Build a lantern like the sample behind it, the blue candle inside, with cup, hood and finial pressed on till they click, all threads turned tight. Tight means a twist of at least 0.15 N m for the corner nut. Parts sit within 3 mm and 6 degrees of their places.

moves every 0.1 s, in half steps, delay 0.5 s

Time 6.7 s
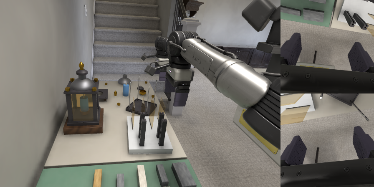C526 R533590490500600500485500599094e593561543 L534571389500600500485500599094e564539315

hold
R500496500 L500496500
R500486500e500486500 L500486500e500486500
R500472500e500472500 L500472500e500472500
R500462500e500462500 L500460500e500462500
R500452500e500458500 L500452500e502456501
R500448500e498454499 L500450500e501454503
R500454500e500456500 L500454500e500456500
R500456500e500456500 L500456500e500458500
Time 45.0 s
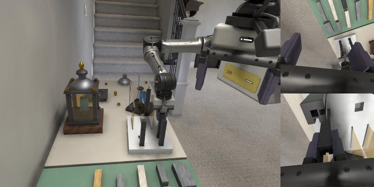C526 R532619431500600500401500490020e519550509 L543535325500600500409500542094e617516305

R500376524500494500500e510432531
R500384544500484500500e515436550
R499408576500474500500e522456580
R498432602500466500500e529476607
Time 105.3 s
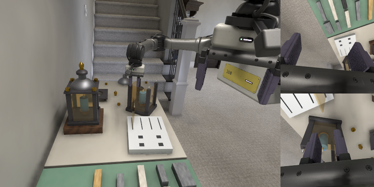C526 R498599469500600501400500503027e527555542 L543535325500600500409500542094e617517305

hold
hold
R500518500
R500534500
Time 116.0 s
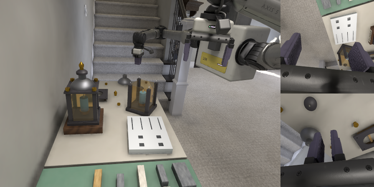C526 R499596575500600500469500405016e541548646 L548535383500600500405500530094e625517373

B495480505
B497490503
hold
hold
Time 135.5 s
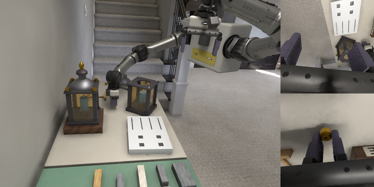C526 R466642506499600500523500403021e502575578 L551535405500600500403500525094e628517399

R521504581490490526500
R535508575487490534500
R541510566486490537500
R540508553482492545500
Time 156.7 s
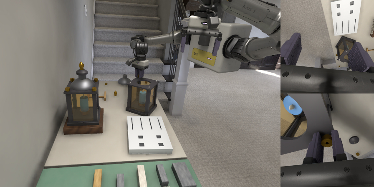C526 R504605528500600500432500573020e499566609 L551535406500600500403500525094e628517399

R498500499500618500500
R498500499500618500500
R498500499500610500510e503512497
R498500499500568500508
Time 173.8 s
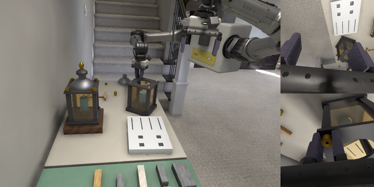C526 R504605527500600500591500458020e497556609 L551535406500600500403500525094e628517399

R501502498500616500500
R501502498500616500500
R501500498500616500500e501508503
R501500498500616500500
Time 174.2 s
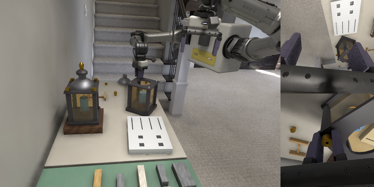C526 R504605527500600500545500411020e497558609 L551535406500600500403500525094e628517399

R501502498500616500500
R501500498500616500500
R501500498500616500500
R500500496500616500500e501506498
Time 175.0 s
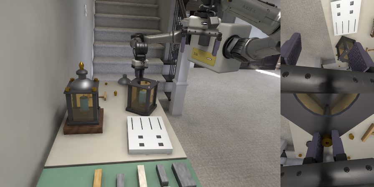C526 R504605528500600500405500469020e498563609 L551535406500600500403500525094e628517399

R499500497498612499500
R499500497499586502500
R500500500500464500500
hold
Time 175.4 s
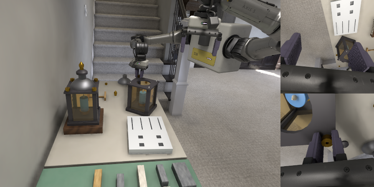C526 R504605528500600501415500553020e499566609 L551535406500600500403500525094e628517399

hold
hold
hold
R500500500500506500500
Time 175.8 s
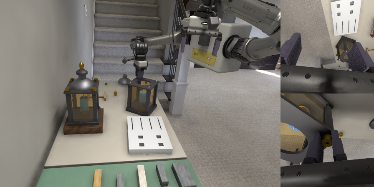C526 R504605528500600500463500593020e499568609 L551535406500600500403500525094e628517399

R500500500500514500500
R500500500500526500500
R500500500500532500500
R500500500500488500500
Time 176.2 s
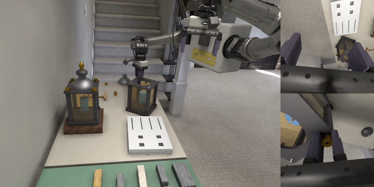C526 R504605528500600500440500580019e499567609 L551535406500600500403500525094e628517399

R500500500500476500500
hold
hold
hold
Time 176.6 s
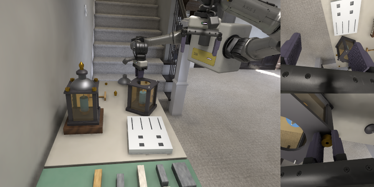C526 R504605528500600500452500588019e499568609 L551535406500600500403500525094e628517399

R500500500500498500516
hold
hold
hold
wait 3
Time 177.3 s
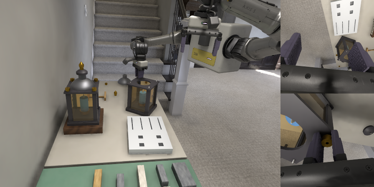C526 R504605528500600500444500583019e499568609 L551535406500600500403500525094e628517399

hold
R500476500
R503452503500494500508
R517450516500472500500
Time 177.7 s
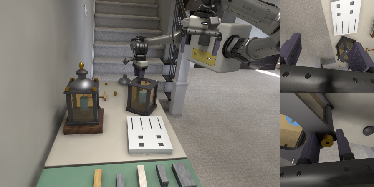C526 R504605528500600500443500582035e499568609 L551535406500600500403500525094e628517399

R535468531500446500500
R546500540500428500500
R550532544500420500500
R552548545500418500500
R554550546500416500500e514512541
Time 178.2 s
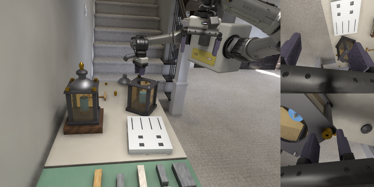C526 R506598529500600500436500577035e498564609 L551535405500600500403500525094e628517399

R554556546501416498500
R552564545501418498500
R549580543500422500500
R542594538500430500500
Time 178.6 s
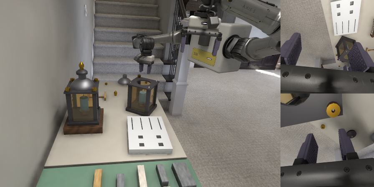C526 R516602538500600500405500530043e501566618 L551535406500600500403500525094e628517399

R534600528500448500500
R522600519500466500500
R511584509500482500500
R503562503500492500500
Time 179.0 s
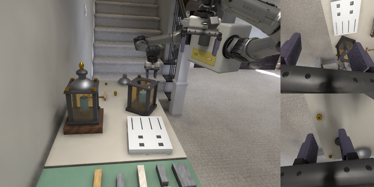C526 R527616548500600500405500470043e505571626 L551535406500600500403500525094e628517399

R500532500
hold
hold
hold
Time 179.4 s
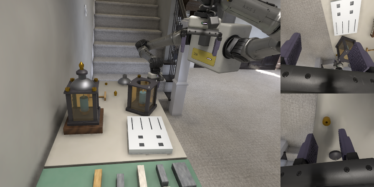C526 R533637552500600500417500444043e509579630 L551535406500600500403500525094e628517399

hold
R500522500500500500495e502504496
R500542500500500500490e504512495
R500550500
R500544500
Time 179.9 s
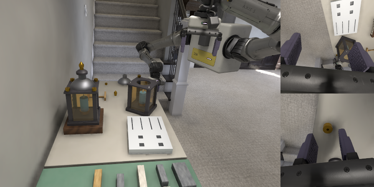C526 R533641552500600500418500443043e510581630 L551535406500600500403500525094e628517399

R500526500
R500508500499502502500
hold
R499500502500500500479
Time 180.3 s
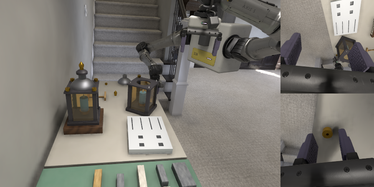C526 R533648552500600500418500443043e511584629 L551535406500600500403500525094e628517399

hold
hold
hold
hold
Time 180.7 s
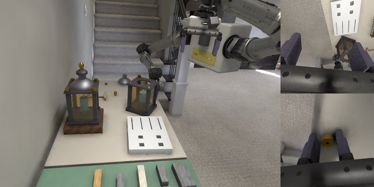C526 R533651552500600500417500444033e512585629 L551535406500600500403500525094e628517399

R501498498500500500492
hold
R500500500
hold
R500496500
R500474500
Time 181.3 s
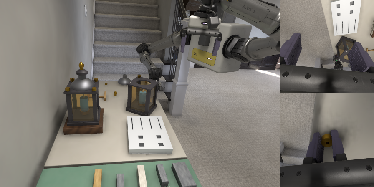C526 R533652553500600500417500444019e512585629 L551535406500600500403500525094e628517399

R498446499
R500416500
R500396500
R498386499
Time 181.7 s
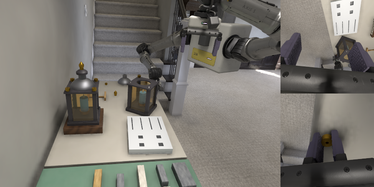C526 R533651553500600500418500443019e512585629 L551535406500600500403500525094e628517399

R495382496500496500500
R488384484500482500500e470434478
R476392470503464499500
R459408449503444499500
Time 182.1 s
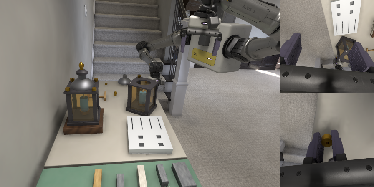C526 R533635552500600500418500443019e509578630 L551535406500600500403500525094e628517399

R448430435500426500500
R442452428498418499500
R441470426500416500500
R441480426499414502500
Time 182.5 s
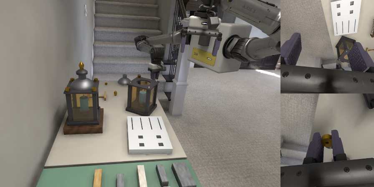C526 R530610549500600500426500433019e503565626 L551535406500600500403500525094e628517399

R441484426499414502500
R440484428500414500500
R440484428500414500500
R441486426497414501500
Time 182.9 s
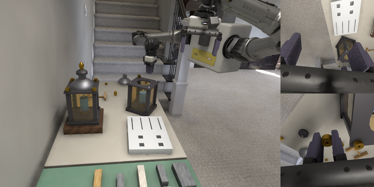C526 R518599534500600501475501403019e498557613 L551535406500600500403500525094e628517399

R441486426497414501500
R440488428499414502500e500480430
R444494434499420502500e502480435
R463516455499448502500
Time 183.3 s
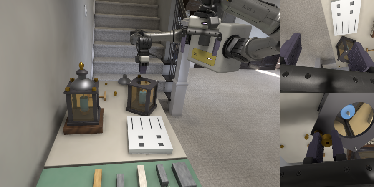C526 R505595518501600501538501408019e496554599 L551535406500600500403500525094e628517399

R483536479499476502500
R495532496
hold
hold
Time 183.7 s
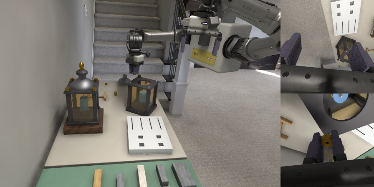C526 R493592503500600500585500447019e496550584 L551535406500600500403500525094e628517399

hold
R502516501
R504530500
R504530500
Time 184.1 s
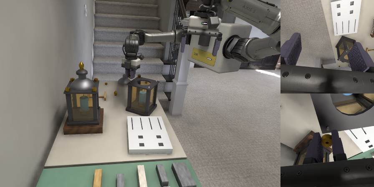C526 R491597500500600500590500457019e496553582 L551535406500600500403500525094e628517399

R502520501
R500514500
R500512500
R500508500
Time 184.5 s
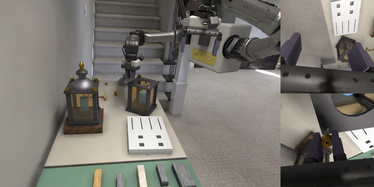C526 R491600500500600500590500457019e496555582 L551535406500600500403500525094e628517399

hold
hold
R499500502500546500506
R499500502501594498500
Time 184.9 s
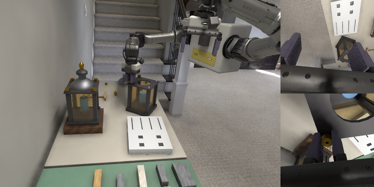C526 R491604500500600500590500457019e497557582 L551535406500600500403500525094e628517399

R499500502501612498500
R499500502500614500500e501504498
R499500502500614500500
R499500502500614500500
